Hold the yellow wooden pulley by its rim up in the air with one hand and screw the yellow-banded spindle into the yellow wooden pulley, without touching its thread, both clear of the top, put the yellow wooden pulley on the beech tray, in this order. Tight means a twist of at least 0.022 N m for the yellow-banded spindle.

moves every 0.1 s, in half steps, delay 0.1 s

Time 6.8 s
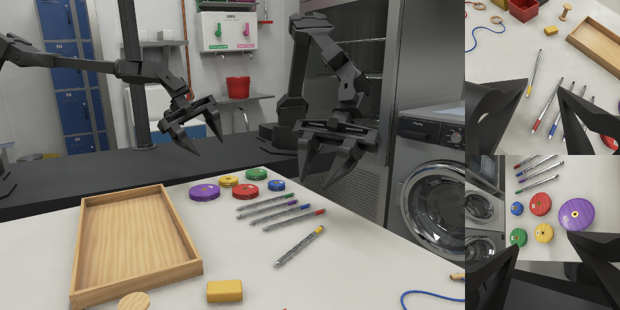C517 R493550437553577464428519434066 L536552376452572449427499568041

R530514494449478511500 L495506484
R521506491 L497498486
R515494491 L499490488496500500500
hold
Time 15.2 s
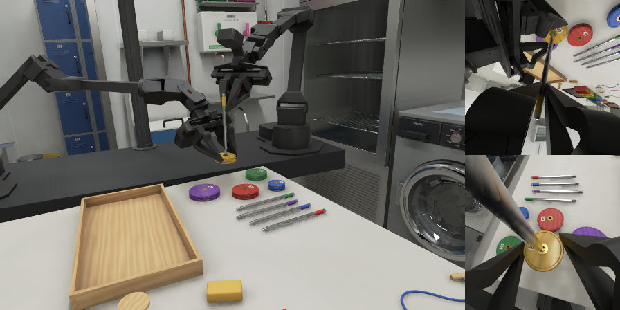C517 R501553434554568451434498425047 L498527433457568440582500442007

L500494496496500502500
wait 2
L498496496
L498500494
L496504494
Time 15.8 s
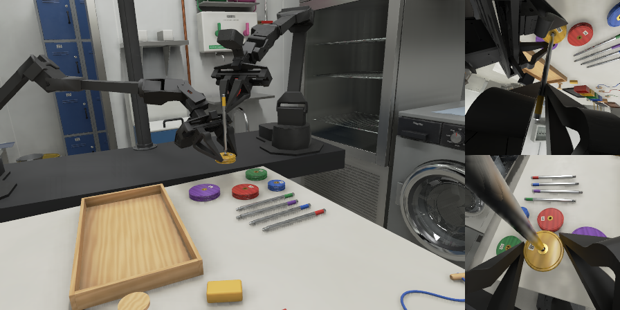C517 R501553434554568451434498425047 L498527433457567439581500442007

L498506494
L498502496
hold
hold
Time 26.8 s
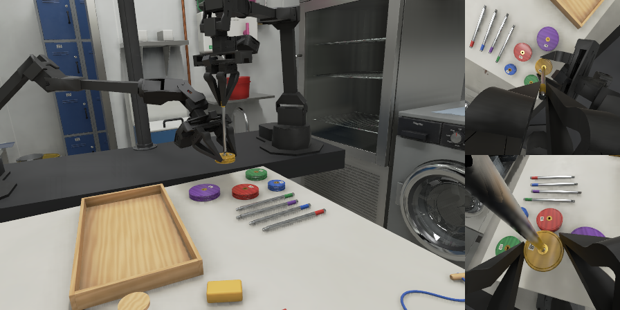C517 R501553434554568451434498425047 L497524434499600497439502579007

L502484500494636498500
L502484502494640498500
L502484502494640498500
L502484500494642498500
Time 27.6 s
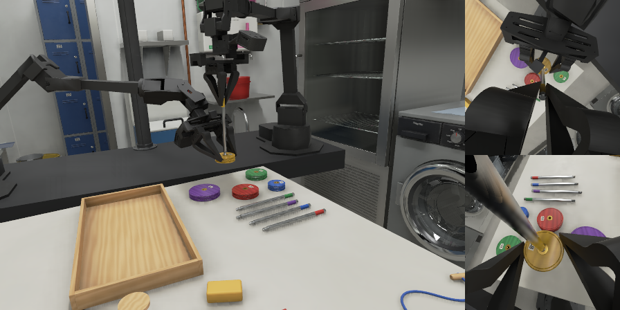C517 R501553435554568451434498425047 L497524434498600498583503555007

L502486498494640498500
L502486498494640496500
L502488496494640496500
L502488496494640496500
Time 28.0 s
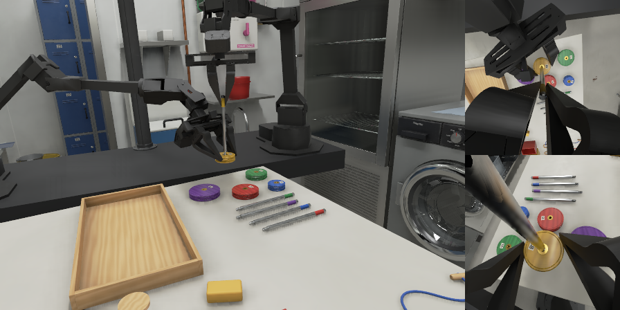C517 R501553435554568451434498425047 L497524434498600498597501475007

L502488496494640496500
L502488496494640496500
L502488496494640496500
L502488496494642496500
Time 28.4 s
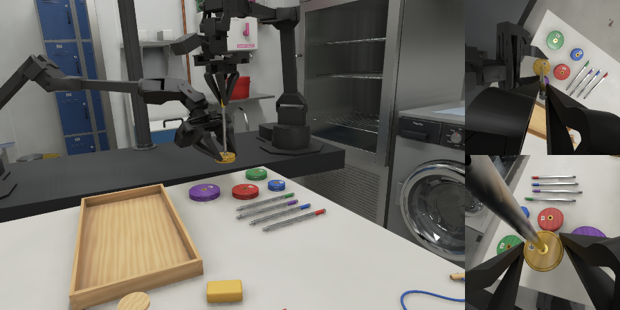C517 R501553435554568451434498425047 L497524434499600498556499417007

L502488496494642496500
L502488496494640496500
L502490496494640496500
L502490496494640496500
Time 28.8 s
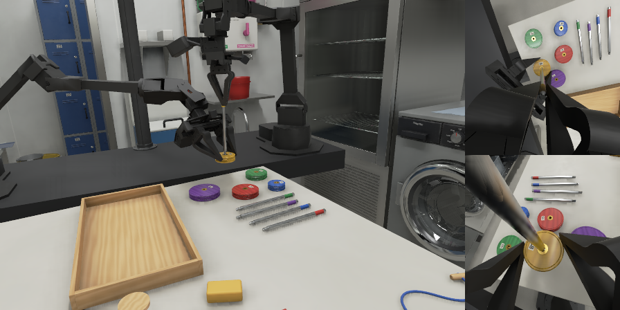C517 R501553435554568451434498425047 L497524434499600497475497403007

L500490496494640496500
L500490496494640496500
L500490496494640496500
L500490496494642498500
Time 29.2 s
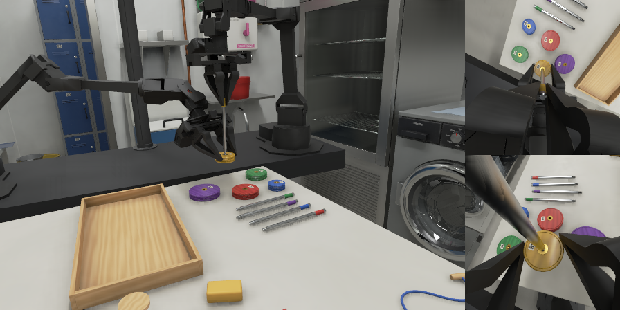C517 R501553435554568451434498425047 L497524434499600497408498462007

L500492496494634498500
L500492498494594500500
L500492500496550500500
hold
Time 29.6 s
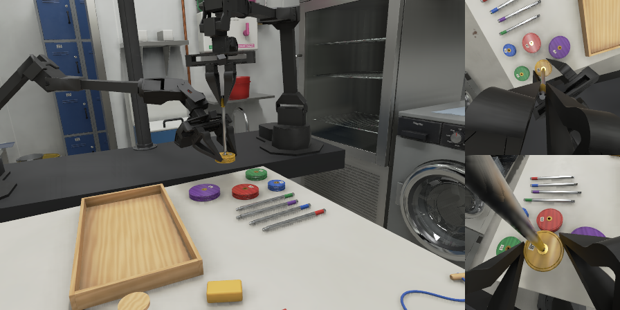C517 R501553434554568451433499425047 L497524433499600496405500530007

L502490502
L502490502498494502516
L502490502498452504500
L502490502500402506503
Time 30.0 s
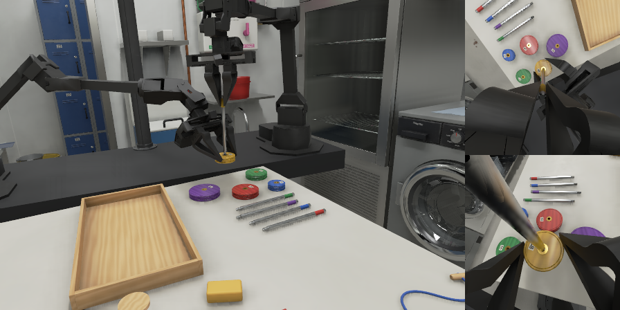C517 R501553434554568451434498425047 L497524434499600496405500532023

L500490502500364506500
L500488500500352508500
L500488500500348506500
L500488500500350506500
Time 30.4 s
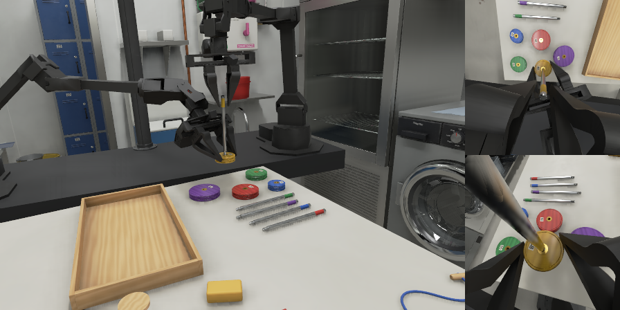C517 R501553434554568451434498425047 L497524434499600496409498458019

L500488500500348506500
L498488498500350508500
L496488498500350508500
L496488498500350508500
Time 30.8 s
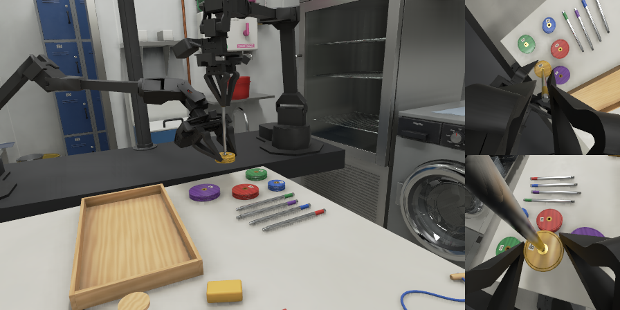C517 R501553434554568451434498425047 L498524434500600497477497403019

L498486498500348508500
L498486496500348508500
L498486496500350508500
L498486496500350508500
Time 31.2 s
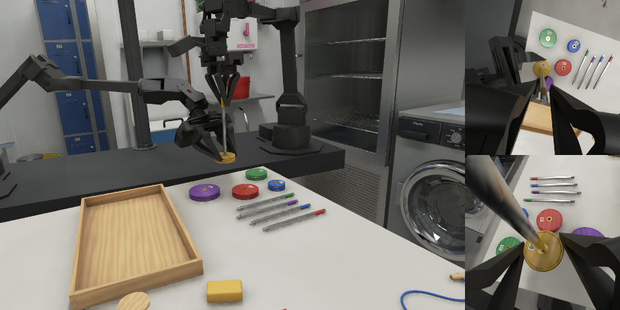C517 R501553434554568451434498425047 L498524434500600497552498415019

L498488496500348508500
L498488496500348508500
L498488496500348508500
L498488496500348508500
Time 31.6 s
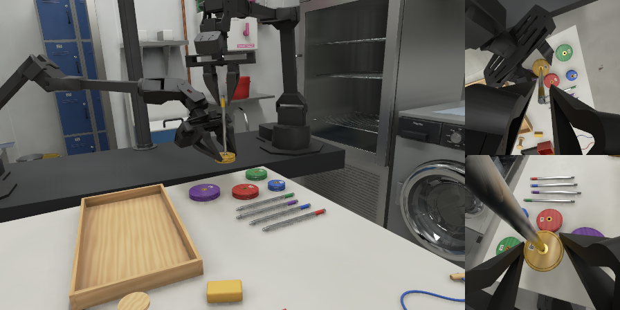C517 R501553434554568451434498425047 L498524434499600498600501498019

L498488496500348508500
L498488496500348508500
L500488494498348508500
L500488494498348508500
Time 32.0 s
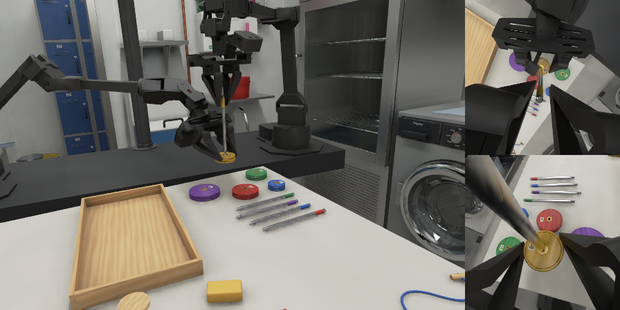C517 R501553434554568451434498425047 L497524434499600498564502577019

L500488496498348508500
L502488498498350508500
L502488498500350508500
L502488498498366506494
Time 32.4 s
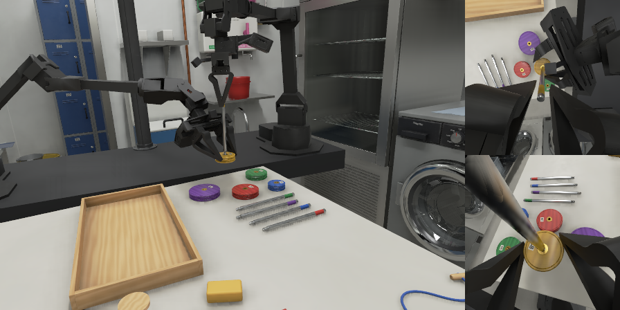C517 R501553434554568451434498425047 L497525434498600497490503600019

L502486500496448504500
L500486500494544500481
L500486500494616498500
L500486502494644498500
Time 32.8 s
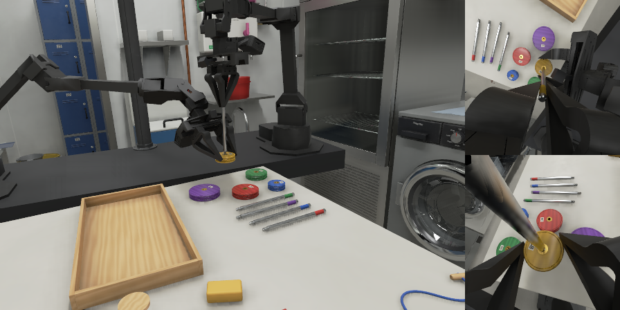C517 R501553434554568451434498425047 L497525434499600497459502591007

L502486502494650498500
L502486502494652498500
L502486502494652498500
L502488502494650496500
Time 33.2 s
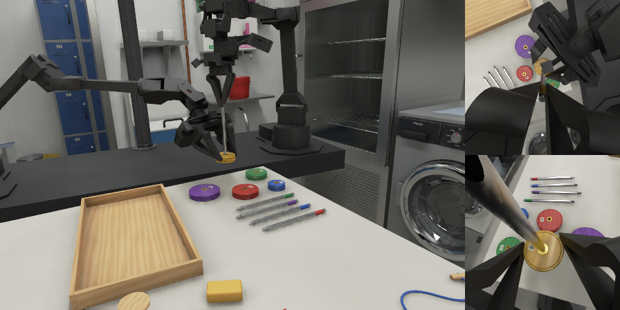C517 R501552434554568451434498425047 L497525434498600497545504589007

L502488502494650496500
L502488500496650496500
L502488500496652496500
L502488500496652496500
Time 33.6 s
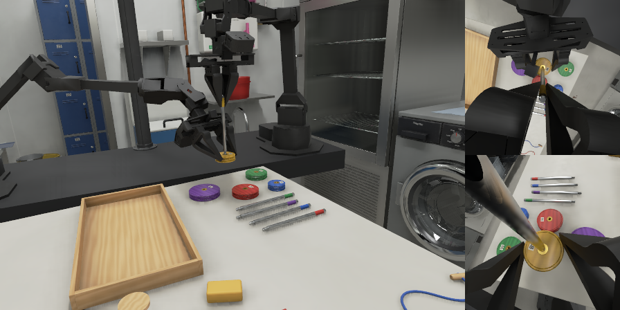C517 R501552434554568451434498425047 L497525434498600497598502521007

L500488498494652496500
L500488496494650496500
L502488496494650496500
L502488496494650496500
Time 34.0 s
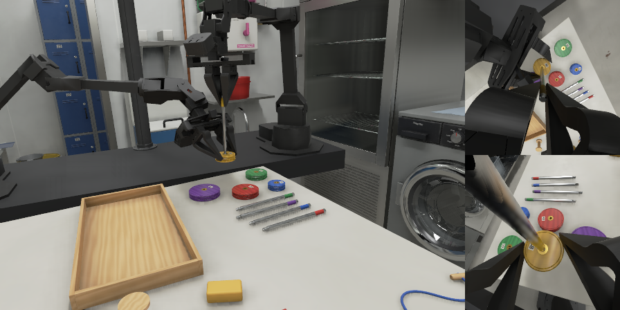C517 R501552435554568451434498425047 L497525434498600498578500437007

L502488496494652496500
L502488494494650494500
L504488494492652494500
L504488494492650496500
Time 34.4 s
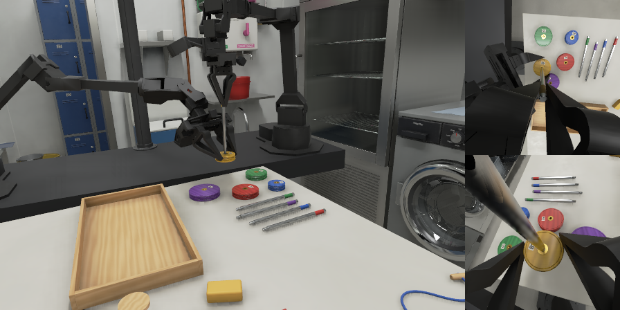C517 R501552435554568451434498425047 L497525434499600498499498400007

L504488494494650496500
L504488494494650496500
L502488496494650496500
L502488496494650496500
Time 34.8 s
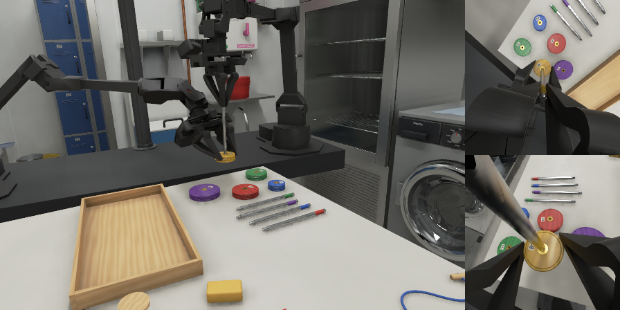C517 R501552434554568451434498425047 L497525434499600497421498439007

L502488496494650498500
L502488496494642498500
L502488498494602500500
hold
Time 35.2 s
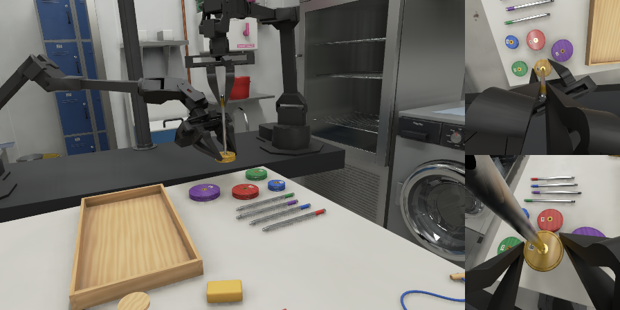C517 R501552434554568451433499425047 L497525434499600497402500520007

hold
L502488500496504502500
hold
L502486500496494502517
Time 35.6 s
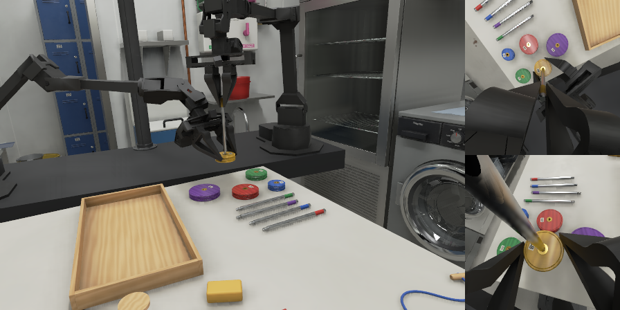C517 R501552434554568451433499425047 L497525434499600496406500534007

L502486500498450504500
L502486500498402506500
L502486500500364506496
L502486500500352508500
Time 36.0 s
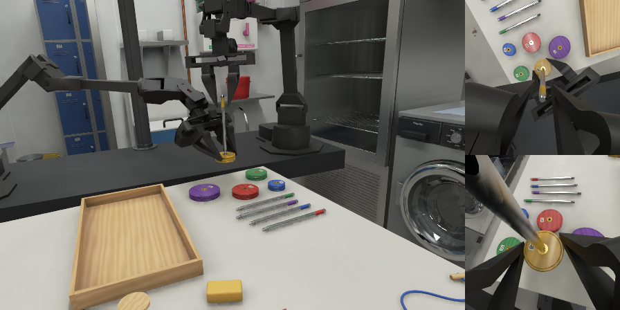C517 R501552434554568451434499425047 L497525434499600496400499501023

L502486500500350506500
L500486498500348508500
L500486498500348506500
L500486498500348508500
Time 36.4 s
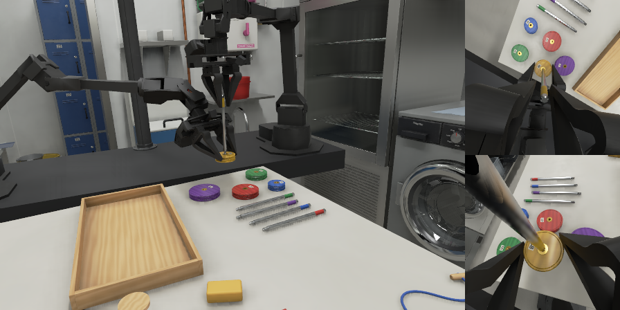C517 R501552434554568451434499425047 L497525434500600497428498430020

L498486498500348508500
L498488496500348508500
L498488496500348508500
L500488496500348508500
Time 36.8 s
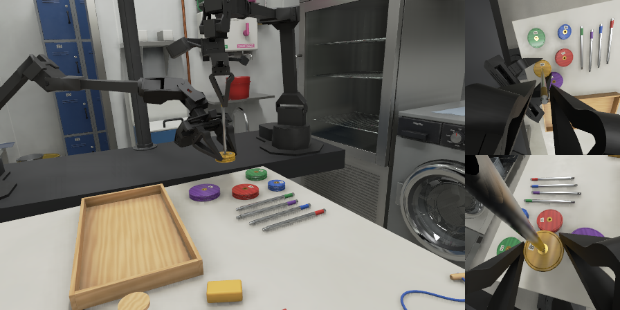C517 R501552434554568451434499425047 L497525434499600497521498402020

L500488496500350508500
L500486496500348508500
L498486496500348508500
L498486496500348508500
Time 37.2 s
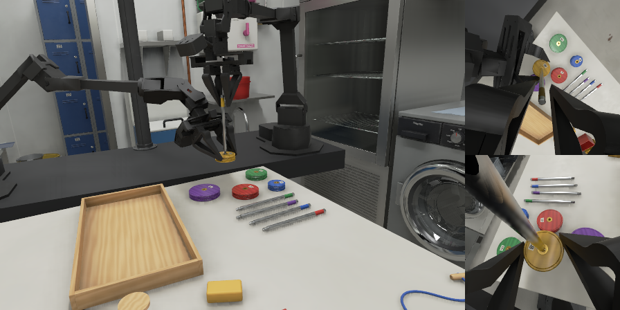C517 R501552434554568451434499425047 L498525434499600498589500455020

L498486496500348508500
L498486496500350508500
L498486496500348508500
L498486496500348508500
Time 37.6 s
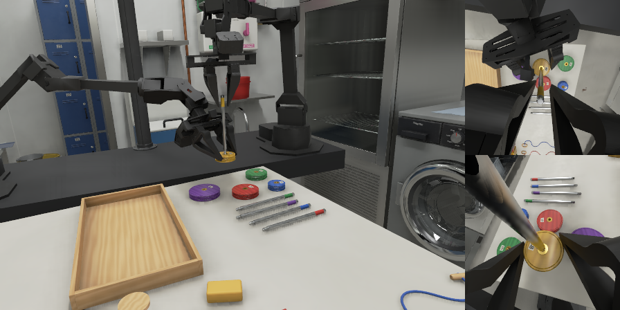C517 R501552434554568451434499425047 L497525434499600498595502532020

L500486496498348508500
L500486496498348508500
L500486496498348508500
L500486498498350508500
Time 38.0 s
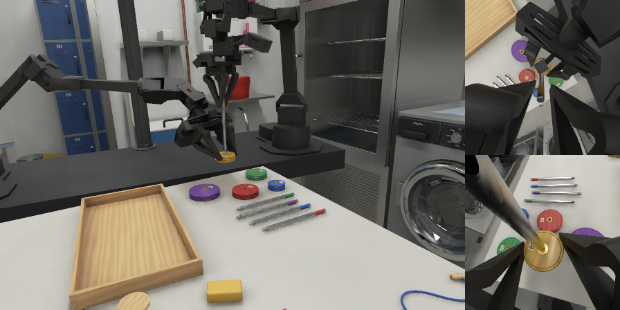C517 R501552434554568451434499425047 L497525434498600497524503597020

L502486498498348508500
L502486498498366506493
L500484500496448504500
L500484500496544500492
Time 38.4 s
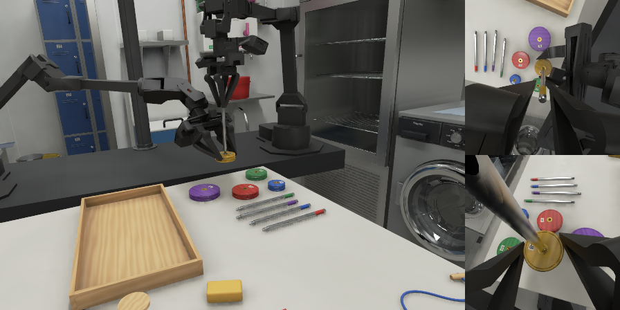C517 R501552434554568451434499425047 L497525433499600497443502582013

L500484500494616498500
L500484500494646498500
L500484500494650498500
L500484500494652498500
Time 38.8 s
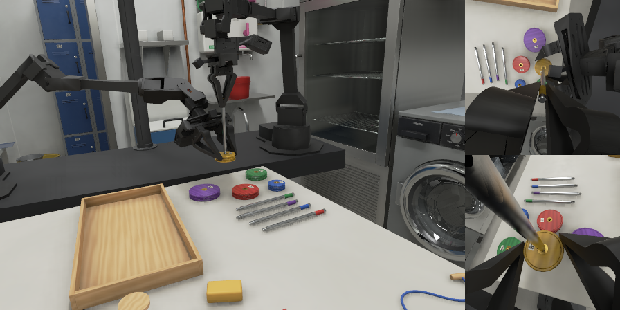C517 R501552434554568451434499425047 L497525434499600497501503600007

L500484500494652498500
L500484500494652498500
L500486500494650496500
L502486500494650496500
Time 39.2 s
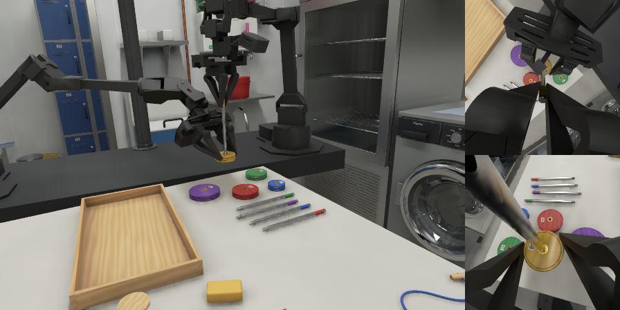C517 R501552434554568451434499425047 L497525434498600497579503561007

L502486500494650496500
L502486500496652496500
L502486498494650496500
L502486498494652496500
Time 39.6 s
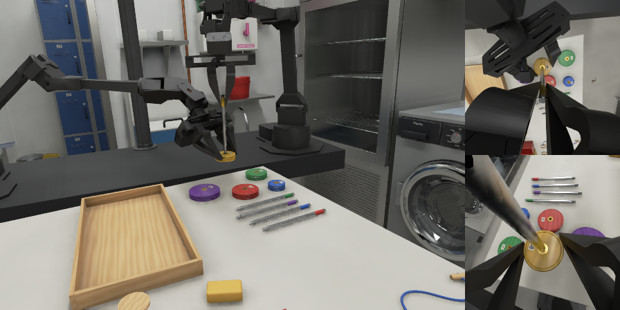C517 R501552435555568451434498425047 L497525434498600498597501477007

L502486496494650496500
L502486496494650496500
L502486496494650496500
L502486494494652496500
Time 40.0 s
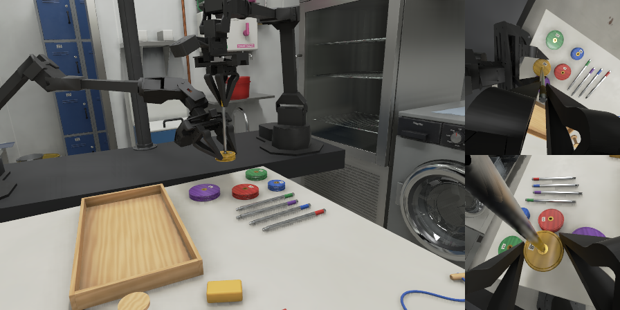C517 R501552435555568451434498425047 L497525434499600498543499410007

L502488494494650496500
L502488494492650496500
L500488494492650496500
L500488494492652496500
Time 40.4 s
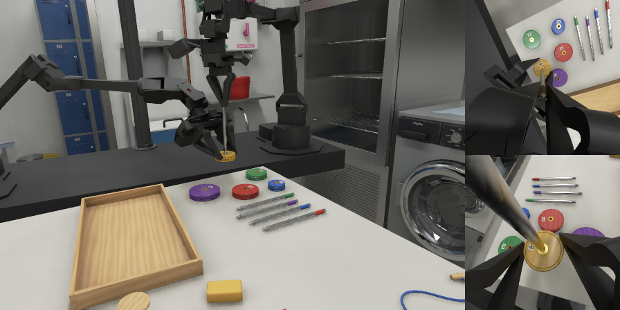C517 R501552435555568451434498425047 L497525434499600498456498410007

L500488496494652496500
L502488498494652496500
L502488498494652496500
L502488498494642498500
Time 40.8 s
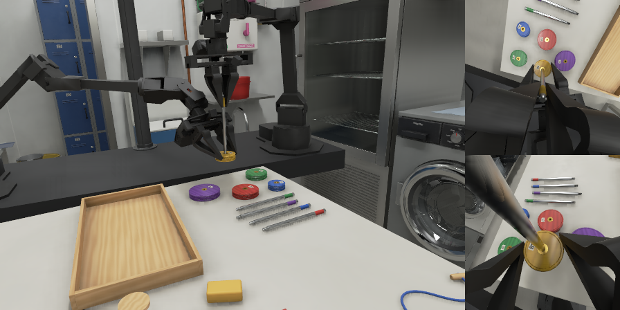C517 R501552434555568451434499425047 L497525434500600497402499478007

L502488498494602500500
L502488500
hold
hold
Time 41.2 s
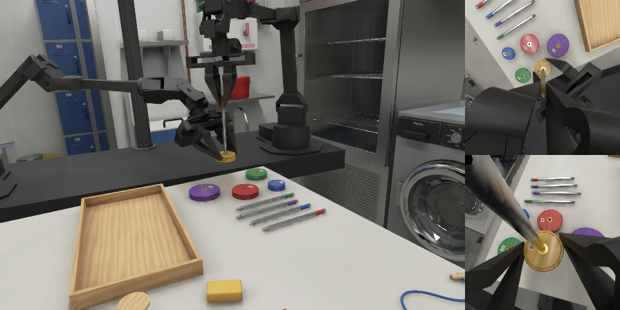C517 R501552434554568451433499425047 L497525434499600496406500533007

L502488500498452504517
L502486500500402506513
L502486500500360506500
L502486500500350506500
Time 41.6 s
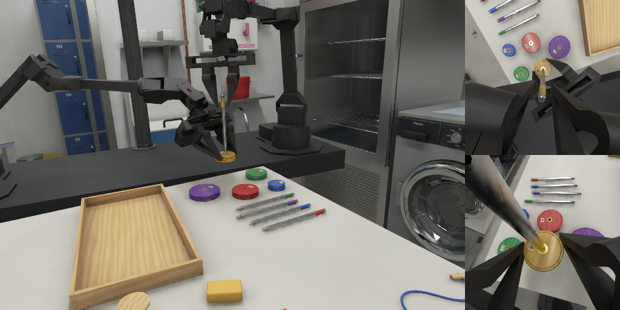C517 R501552434554568451434499425047 L497525434499600496400499501020

L502486498500348506500
L500486498498348508500
L498486498498348508500
L498486496498348508500
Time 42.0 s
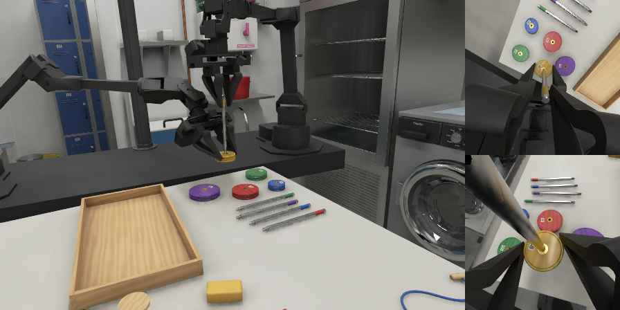C517 R501552434554568451434499425047 L498525434500600497437498422020

L498486496500350508500
L498486496500350508500
L498486496500348508500
L498486496500348508500
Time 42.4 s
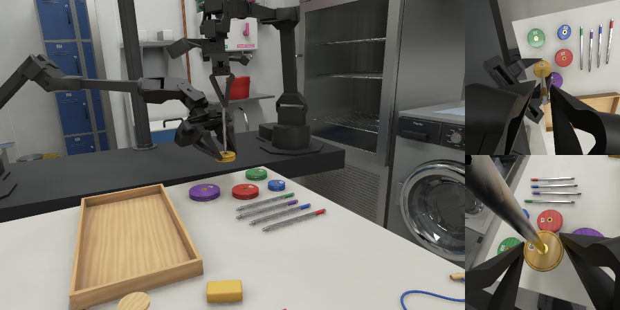C517 R501552434554568451434499425047 L498525434500600497521497402020

L498486496500348508500
L498486496500348508500
L498488496500348508500
L498488496500348508500
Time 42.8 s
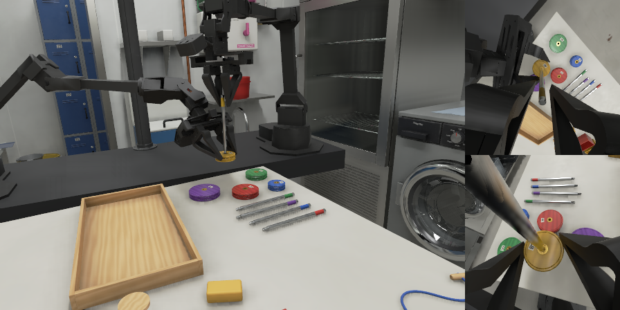C517 R501552434554568451434499425047 L498525434499600498584499446020

L498488496500348508500
L500488496500348508500
L500486496500348508500
L500486496500348508500
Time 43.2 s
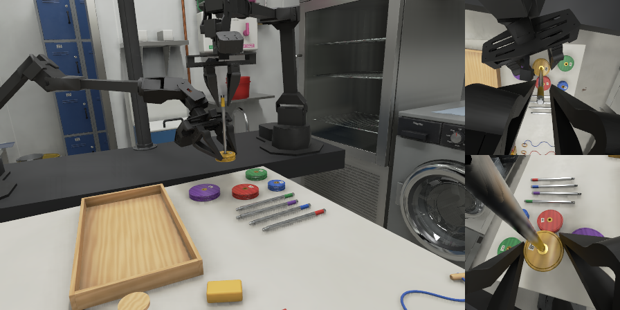C517 R501552434554568451434499425047 L498525434499600498591502542020

L498486496498348508500
L498486498498348508500
L498486498498348508500
L498486498498350508500
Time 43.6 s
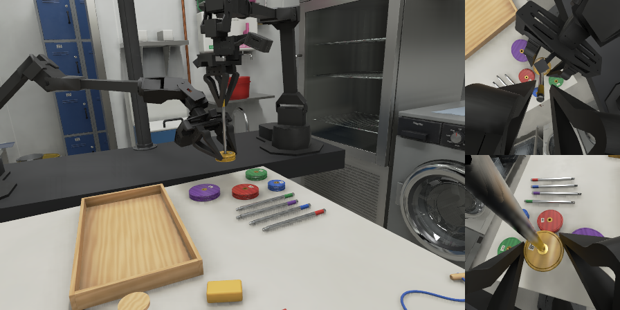C517 R501552434554568451434499425047 L497525434498600497523503597020

L500486500498350508500
L500486500498366506493
L500486500496448504500
L500486500496544502482
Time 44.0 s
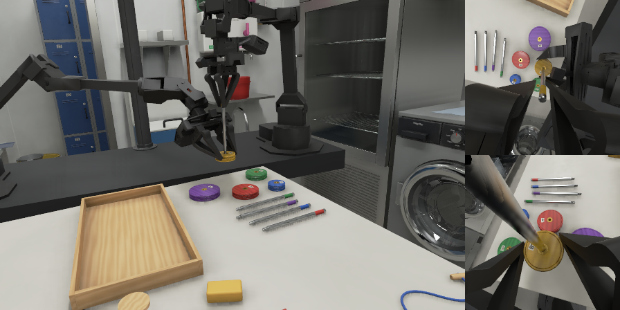C517 R501552434554568451434499425047 L497525434499600497443502582013

L500486500494618498500
L500486500494644498500
L500484500494650498500
L502484500494650498500
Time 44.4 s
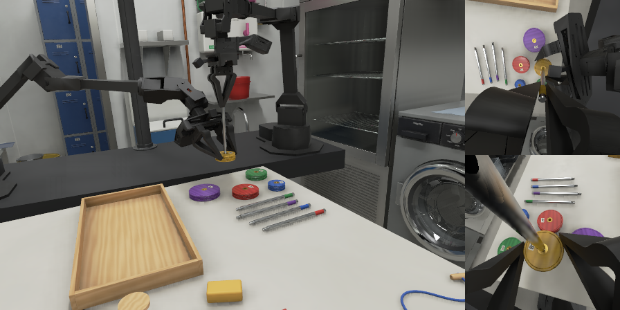C517 R501552434554568451434499425047 L497525434498600497490503599007

L502484500494652498500
L502484500494650498500
L502486500494652496500
L502486500494650496500
